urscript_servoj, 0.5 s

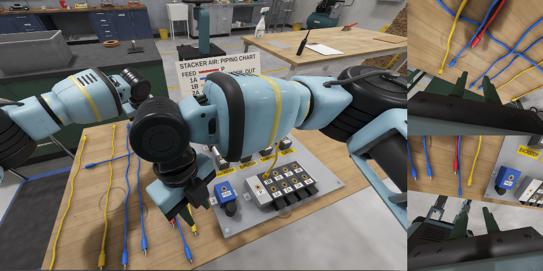R joints 124 4 -88 110 111 -98 62, 299 14 161, -21 -21 -96, 71 -70 0, 34. L joints 114 29 -91 70 70 -84 -97, 671 250 83, 23 21 -95, -65 76 1, 35. Torso joints 397. Base. Head 0 46. Camera 198 0 494, 69 0 -72, 0 -100 0
servoj([2.1574, 0.0731, -1.5418, 1.9213, 1.9441, -1.7114, 1.0780]) # right
rq_move(175) # right
servoj([1.9860, 0.5004, -1.5807, 1.2134, 1.2178, -1.4739, -1.6965]) # left
rq_move(175) # left
set_torso([0.397])
set_base([0.000, 0.000, 0.0000])
set_head([0.0004, 0.8038])

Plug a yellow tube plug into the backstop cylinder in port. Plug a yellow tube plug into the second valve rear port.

servoj([2.0637, 0.0138, -1.6405, 1.7102, 2.0822, -1.7388, 1.1440]) # right
servoj([1.9808, 0.3887, -1.6595, 1.0968, 0.9950, -1.2989, -1.7596]) # left
set_torso([0.396])
